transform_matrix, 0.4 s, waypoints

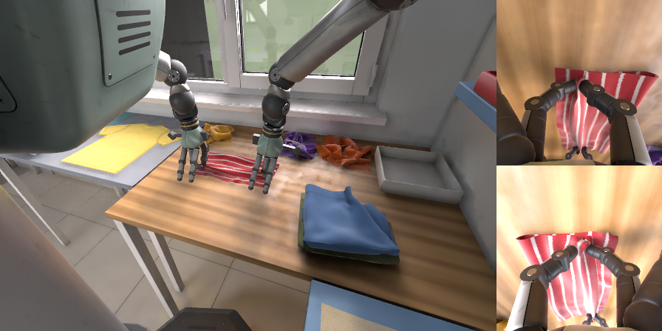R 446 -249 22, 1 10 -99, -96 28 2, 10, tips 0 -11 145, 23 103 129, 0 17 146, -23 102 129. L 495 -16 23, -3 -10 -99, 96 -30 0, 0, tips 0 8 144, 23 -102 129, 0 -9 146, -23 -103 129. Base. Camera -160 -244 482, 81 8 -58, 6 -100 -5
right matrix: -0.281 -0.960 0.006 0.446 -0.955 0.280 0.101 -0.249 -0.099 0.023 -0.995 0.022; gripper: 0.010; thumb: 0.000 -0.011 0.145; index: 0.023 0.103 0.129; middle: 0.000 0.017 0.146; ring: -0.023 0.102 0.129
left matrix: 0.295 0.955 -0.028 0.495 0.950 -0.296 -0.100 -0.016 -0.104 0.003 -0.995 0.023; gripper: 0.000; thumb: 0.000 0.008 0.144; index: 0.023 -0.102 0.129; middle: 0.000 -0.009 0.146; ring: -0.023 -0.103 0.129
base: 0.000 0.000 0.000

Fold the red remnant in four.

right matrix: -0.280 -0.960 0.007 0.446 -0.955 0.279 0.103 -0.249 -0.100 0.022 -0.995 0.022; gripper: 0.029; thumb: 0.000 -0.013 0.145; middle: 0.000 0.035 0.147; ring: -0.023 0.102 0.130
left matrix: 0.295 0.955 -0.028 0.495 0.950 -0.297 -0.101 -0.017 -0.105 0.003 -0.994 0.023; thumb: 0.000 0.005 0.143; middle: 0.000 -0.002 0.143
